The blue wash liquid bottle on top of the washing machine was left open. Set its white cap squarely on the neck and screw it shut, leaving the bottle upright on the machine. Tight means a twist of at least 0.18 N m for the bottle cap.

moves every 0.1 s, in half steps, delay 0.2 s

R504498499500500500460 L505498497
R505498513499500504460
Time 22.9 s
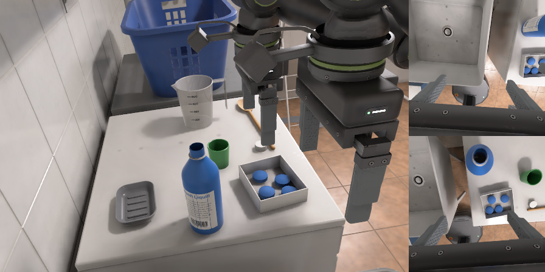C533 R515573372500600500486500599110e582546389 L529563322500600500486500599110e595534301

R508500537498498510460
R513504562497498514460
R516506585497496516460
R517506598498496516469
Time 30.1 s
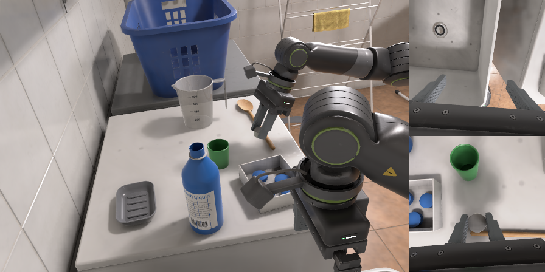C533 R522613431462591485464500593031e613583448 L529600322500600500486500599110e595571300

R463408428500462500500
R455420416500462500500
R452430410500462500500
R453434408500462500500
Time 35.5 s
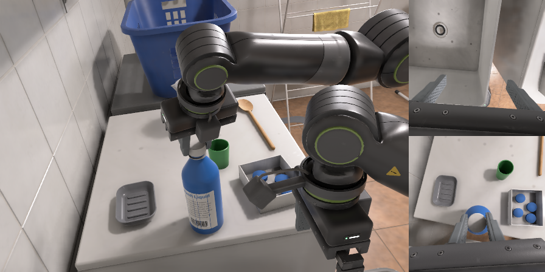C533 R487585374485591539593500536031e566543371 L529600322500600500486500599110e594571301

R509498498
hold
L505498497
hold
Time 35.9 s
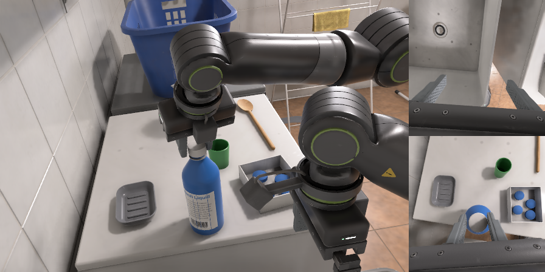C533 R487585373486591539593500535044e566544371 L529600322500600500486500599110e595571301

R506484501500484500500
R503464503500460500500
R503464503500438500500
R502482498500418500479
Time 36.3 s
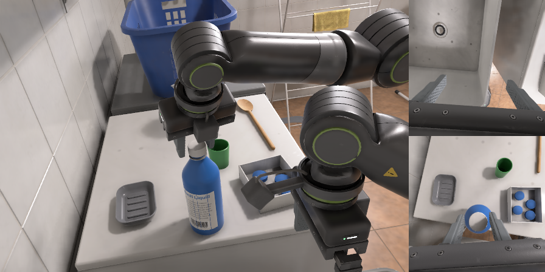C533 R487583373482591537590500544044e567549374 L529600322500600500486500599110e595572301

R501498494500408500500
R499500494500406500500
R500500492500406500500 L502500498
R500498492500406500500
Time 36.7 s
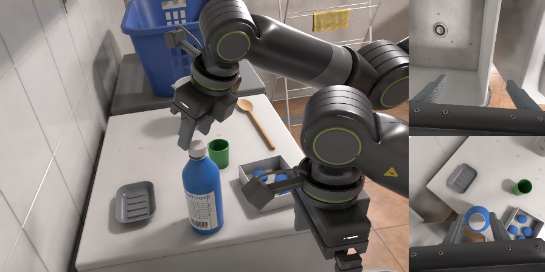C533 R487579373464591519547500588038e570563383 L529600322500600500486500599110e595572301

R504498491500406500500
R504498491500406500500
R506500491500406500500
R506498491500404500500
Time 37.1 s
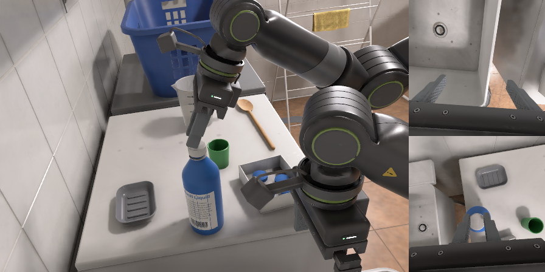C533 R486579371460591490476500597023e570564393 L529600322500600500486500599110e595571301

R508498493500404500500
R510496494500406500500
R511496494500416500500
R509496496502430502497
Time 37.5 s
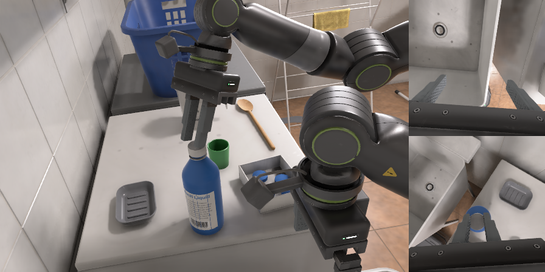C533 R487580370477591466418501557023e567554397 L529600322500600500486500599110e595572301

R509496498502456502500
R509496498500482500500
R508504500
R508514500
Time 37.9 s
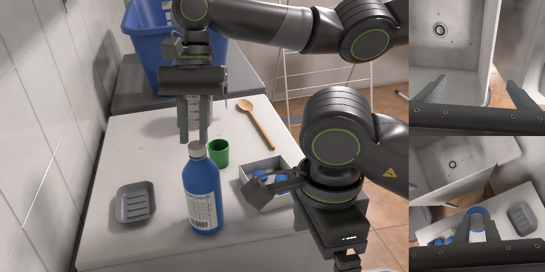C533 R487579370494591460401500516023e564541394 L529600322500600500486500599110e595572301

R506524499502518502500
R504530501502544500500
R502540502500572498500
R499548504501594496500
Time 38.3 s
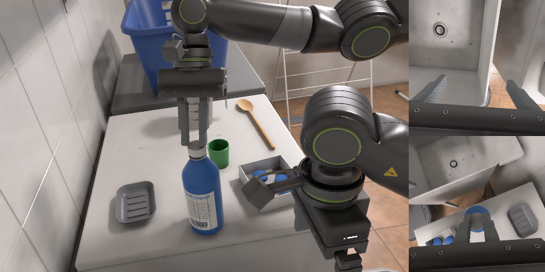C533 R487581370489591461403499525020e566549396 L530600322500600500486500599110e595571301

R497552505501606496500
R496558507499610494500
R498562510499610494500
R498566510499610494500
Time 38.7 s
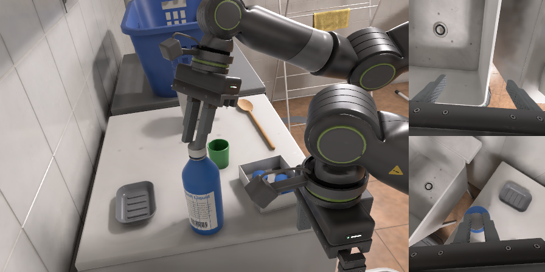C533 R486581371464590477443498582020e571564395 L530600322500600500486500599110e594571301

R499566512500610492500
R499566512498610491500
R501566513498610491500
R504566511498610491500
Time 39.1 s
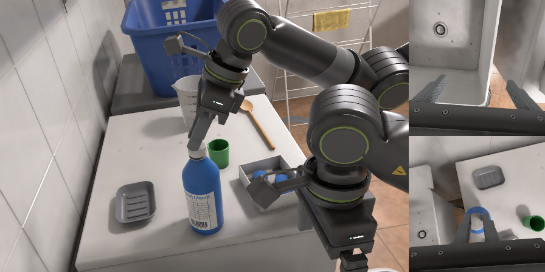C533 R486581372457590509521500598020e571565384 L531600322500600500486500599110e594571300

R491506502500472500500 L493504503
hold
L499500506
hold
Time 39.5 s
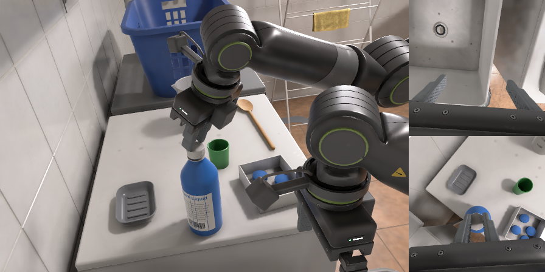C533 R485581372461590519545500589020e570563382 L529601321500600500486500599110e594571300

hold
R505508497
hold
hold
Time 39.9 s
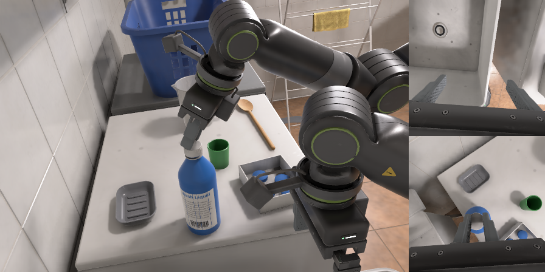C533 R485581373459590516538501592020e571564383 L529600322500600500486500599110e595571301

R504504501
R504500501500496498500
R500500498500468492500
R499500494497436485500
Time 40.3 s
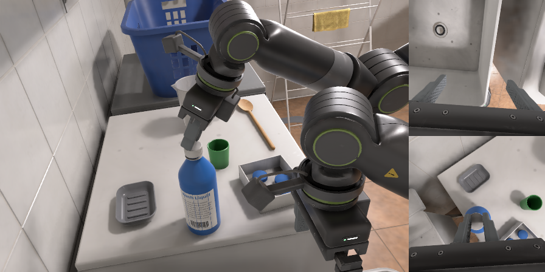C533 R485581373459590516538501593020e571564383 L529601322500600500486500599110e595571301

R502500492498414481500
R502500490500406480500
R502500490504414482500
R504500491505430487500
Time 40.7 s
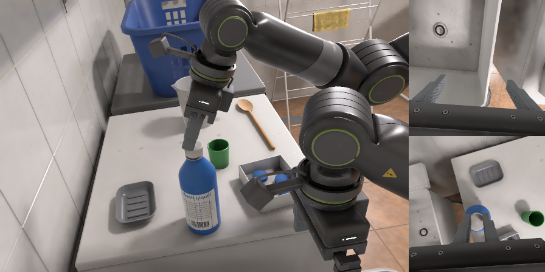C533 R484581372468595496487500599020e567557389 L529601322500600500486500599110e595571301

R506498493504460493500
R505498495500486498500
hold
hold
